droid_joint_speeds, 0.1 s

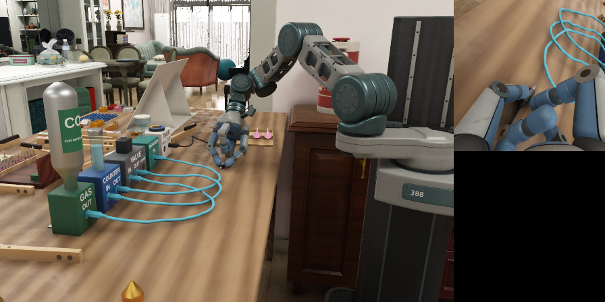R joints 70 56 54 83 -68 56 13, 102 -520 19, 70 6 -71, 9 -100 0, 7, tips 0 -13 158, 21 0 125, 0 13 156, 24 0 98. Torso joints 519. Base. Camera 1103 -115 380, -89 -35 -29, -37 93 0

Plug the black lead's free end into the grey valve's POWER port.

[-0.33, 0.29, -0.13, 0.26, 0.11, 0.33, -0.52, 1.00, 0.000, 0.000, 0.000, 0.000, 0.000, 0.000, 0.000, 0.000, 0.000, 0.000, 0.000, 0.000, 0.000, 0.000, 0.000, 0.00]
